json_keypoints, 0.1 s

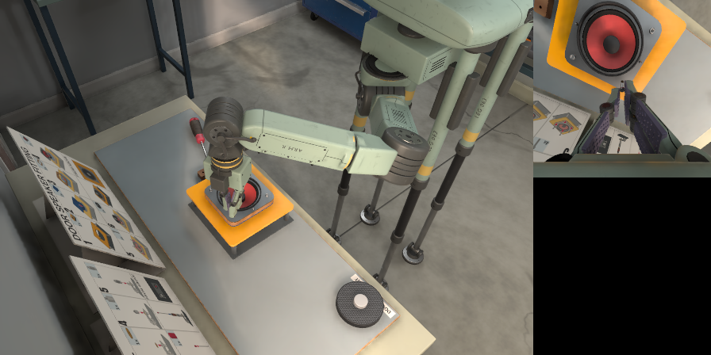R 752 46 142, 0 0 -100, -48 88 0, 7. Base. Camera 1057 568 921, -40 -52 -75, -79 61 0
{"arm": {"points": [751.7, 46.6, 261.6, 758.0, 34.8, 141.6, 745.3, 58.1, 141.6]}, "base": [0.0, 0.0, 0.000]}

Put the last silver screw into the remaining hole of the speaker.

{"arm": {"points": [750.7, 46.5, 260.1, 756.5, 35.5, 140.1, 744.7, 57.3, 140.1]}, "base": [-0.1, -0.1, 0.000]}
